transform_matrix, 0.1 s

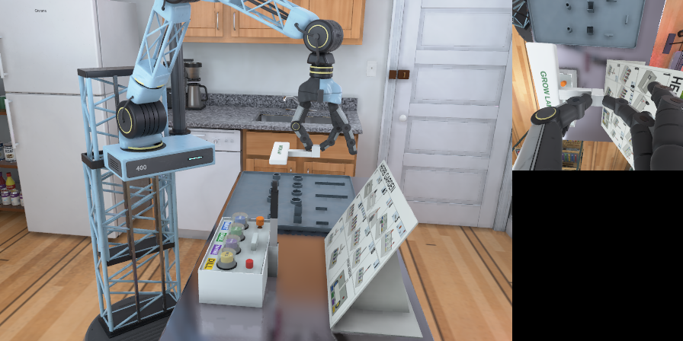R 705 240 1234, -1 -1 -100, 67 74 -1, 15, tips 0 -21 175, 30 94 177, 0 17 177, -30 95 177. Camera 1557 -573 1538, -77 55 -31, 58 81 1
matrix: -0.744 0.668 -0.008 0.705 0.668 0.744 -0.007 0.240 0.001 -0.011 -1.000 1.234; gripper: 0.015; thumb: 0.000 -0.021 0.175; index: 0.030 0.094 0.177; middle: 0.000 0.017 0.177; ring: -0.030 0.095 0.177

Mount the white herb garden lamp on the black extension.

matrix: -0.743 0.669 -0.011 0.720 0.669 0.743 -0.014 0.188 -0.001 -0.018 -1.000 1.246; gripper: 0.001; thumb: 0.000 0.000 0.166; index: 0.030 0.095 0.176; middle: 0.000 -0.015 0.161
